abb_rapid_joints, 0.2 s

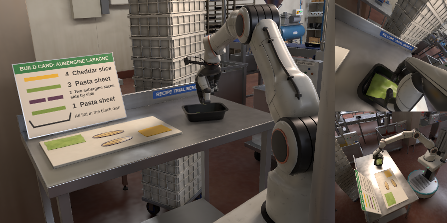R joints 31 43 66 -14 48 -11, 731 -387 960, -10 7 -99, 84 -54 -12, 13, tips 24 42 155, 25 91 156, 9 61 104, -14 57 93, -30 56 84. Torso joints 511. Camera -247 625 1387, 74 -60 -31, -64 -76 -5
MoveAbsJ [31.3,43.1,65.9,-13.6,47.6,-10.5], vmax, fine, tool0;
g_MoveTo 13.2;
Set_thumb [24.0,41.8,154.6];
Set_index [24.6,91.1,156.2];
Set_middle [9.2,61.4,104.0];
Set_ring [-13.9,57.2,92.8];
Set_little [-30.1,55.6,83.8];
Set_torso [511.4];

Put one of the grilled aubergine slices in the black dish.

MoveAbsJ [28.4,40.3,68.3,-14.4,47.6,-9.1], vmax, fine, tool0;
g_MoveTo 13.5;
Set_thumb [24.2,41.8,154.7];
Set_index [24.5,90.9,156.1];
Set_middle [9.2,61.5,106.0];
Set_ring [-13.9,57.1,94.3];
Set_little [-29.4,55.4,84.7];
